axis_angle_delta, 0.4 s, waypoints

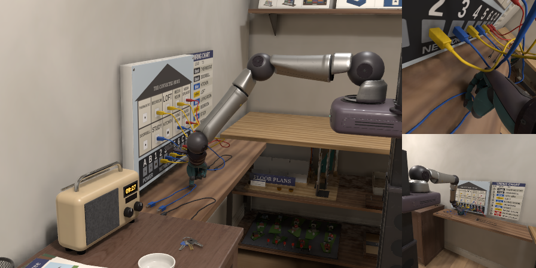R 656 21 6, 6 1 -100, 27 -96 0, 0, tips 18 38 107, 20 51 108, 7 45 66, -10 42 58, -22 41 53. Base. Camera 82 1604 624, 31 -92 -24, -95 -32 1

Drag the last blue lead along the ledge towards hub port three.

position: 0.0 -0.3 -0.3; rotation: -0.18 0.91 0.38 0.7; gripper: 0.0; thumb: 0.1 0.5 -0.3; index: 0.1 -0.4 -0.2; middle: 0.0 0.0 0.0; ring: 0.0 0.0 0.0; little: 0.0 0.0 0.0
